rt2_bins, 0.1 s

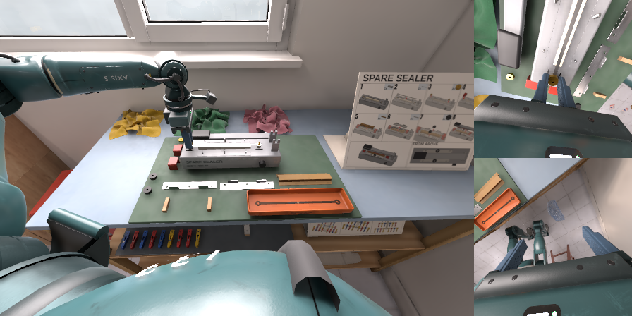R 337 -341 305, 0 1 -100, 0 -100 -1, 110. L 456 298 96, 0 1 -100, -92 -40 -1, 19. Base. Head 18 45. Camera 107 25 438, 67 22 -71, 31 -95 0

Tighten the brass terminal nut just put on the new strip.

0 128 128 128 128 128 128 0 128 128 128 128 129 113 255 128 128 128 128 128
